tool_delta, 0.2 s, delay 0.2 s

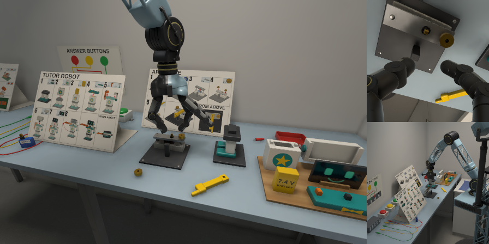R -36 249 522, 5 100 0, 99 -5 10, 36, tips 0 -30 176, 30 125 157, 0 29 178, -30 124 157. Base. Camera 369, 0 41 91, 100 0 0

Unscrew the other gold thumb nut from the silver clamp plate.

R526532523500504435499t500500501i500500500m500500500r500500500
